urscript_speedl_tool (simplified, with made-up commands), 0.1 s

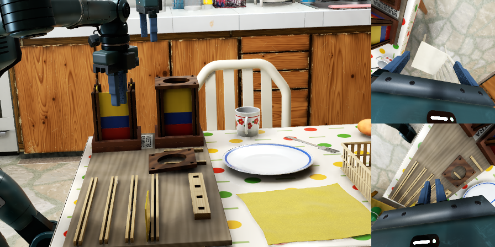R -168 330 1313, 0 100 0, 55 0 83, 13. L -125 254 1836, 1 100 0, -31 0 95, 110. Base. Camera 532, -1 29 96, 100 3 0

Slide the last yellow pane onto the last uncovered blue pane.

right: speedl(in_tool([-0.220, -0.152, 0.025, 0.03, 0.00, 0.85]), a=5)
right: rq_move(224)
left: speedl(in_tool([0.000, 0.000, 0.000, 0.00, 0.00, 0.00]), a=5)
left: rq_move(0)
set_base([0.000, 0.000, 0.00])
